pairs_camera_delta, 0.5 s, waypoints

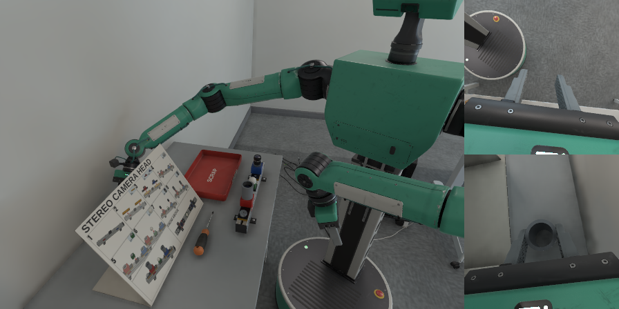R -403 184 991, -15 98 -11, -97 -12 20, 44. L 281 211 707, 41 83 39, -28 52 -81, 45. Base. Camera 744, -1 -84 -54

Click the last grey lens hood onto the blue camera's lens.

R: position x=+41 y=-137 z=+77 rotation rx=+0.0 ry=-0.1 rz=-0.1 grip=-10 | L: position x=+0 y=-1 z=+0 rotation rx=+0.0 ry=+0.0 rz=+0.1 | base forward=+0 left=+0 turn_left=+0.0
